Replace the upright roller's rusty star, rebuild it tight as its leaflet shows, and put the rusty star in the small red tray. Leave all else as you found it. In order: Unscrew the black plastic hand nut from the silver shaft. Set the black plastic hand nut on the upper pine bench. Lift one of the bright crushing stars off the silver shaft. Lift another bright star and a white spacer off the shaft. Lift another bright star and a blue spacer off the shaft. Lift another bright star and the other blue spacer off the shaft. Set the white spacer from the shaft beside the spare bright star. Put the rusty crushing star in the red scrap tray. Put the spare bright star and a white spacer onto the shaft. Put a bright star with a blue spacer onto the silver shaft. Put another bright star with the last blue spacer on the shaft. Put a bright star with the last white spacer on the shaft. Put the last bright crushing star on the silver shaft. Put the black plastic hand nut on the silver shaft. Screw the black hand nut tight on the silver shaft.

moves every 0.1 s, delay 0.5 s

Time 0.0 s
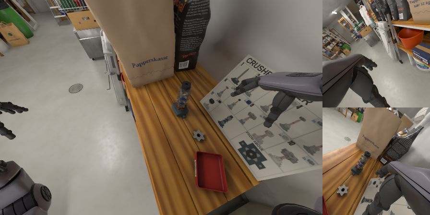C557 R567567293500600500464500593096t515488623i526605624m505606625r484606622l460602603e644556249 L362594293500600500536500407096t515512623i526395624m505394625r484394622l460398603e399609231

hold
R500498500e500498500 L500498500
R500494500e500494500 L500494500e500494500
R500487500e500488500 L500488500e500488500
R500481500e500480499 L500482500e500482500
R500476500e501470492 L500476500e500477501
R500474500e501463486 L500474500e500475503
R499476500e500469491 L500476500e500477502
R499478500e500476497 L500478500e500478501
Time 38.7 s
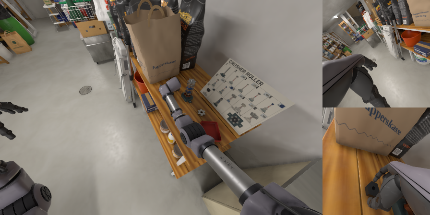C556 R522663391500600500522500597030t515515624i523577625m505544574r489541566l473538559e537618289 L364594289500600500538500408096t515512623i526395624m505394625r484394622l460398603e402610227

R523455501500500512500
R531463496500500512500
R539469492501500512500
R544475489501500512500
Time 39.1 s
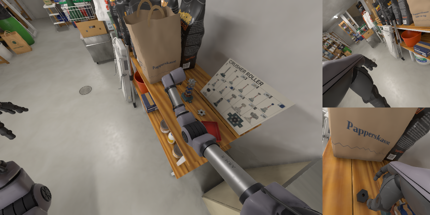C556 R525644392491600501522501597034t515513624i524580625m505544574r489541566l473538559e540616291 L364595289500600500538500408096t515512623i526395624m505394625r484394622l460398603e402610227

R546477487500500512500
R544479487500500511500
R541483488500500510500
R528494491500500508500
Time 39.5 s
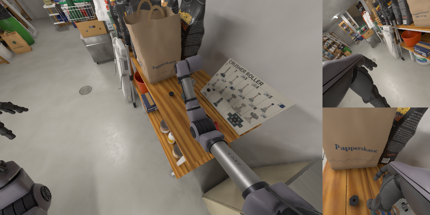C556 R536627391473596502522504597034t515513624i524581625m505544574r489541566l473538559e553617294 L364594289500600500538500408096t515512623i526395624m505394625r484394622l460398603e402610227

R515505494500500506500
R503512497500500504500
R497513500
R495509501
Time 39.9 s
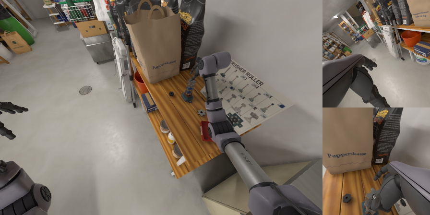C556 R554618386458591503521507598034t515513624i524581625m505544574r489541566l473538559e575619294 L364594289500600500538500408096t515512623i526395624m505394625r484394622l460398603e402610227

R497506500
hold
hold
hold
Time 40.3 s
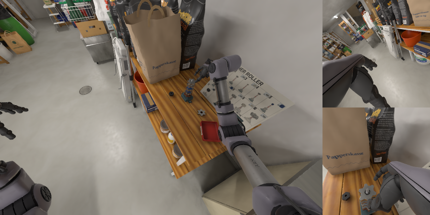C556 R557621385453588503520508598034t515513624i524581625m505544574r489541566l473538559e582621291 L364594289500600500538500408096t515512623i526395624m505394625r484394622l460398603e402610227

R496505500
R492510500t500503500i500498500
R492513500500501500500t500504500
R496512500t500512499i499489499m500500499r500500499l500500499
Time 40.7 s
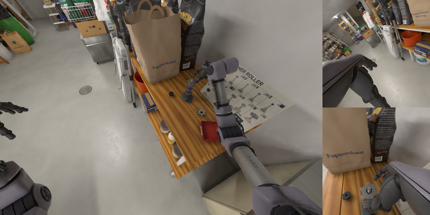C556 R556622385453588503521508598034t515513624i524581625m505544574r489541566l473538559e581622290 L364594289500600500538500408096t515512623i526395624m505394625r484394622l460398603e402610227

R498508500t500501500i500498500m500500501r500499500l500500501
R499504500t500507499i499493499m500500499l500500499
Rt500496501i500503501m500500501l500500501
Rt500497501i500501501
Rt501508499i500491499m500500499r500500499l500500499
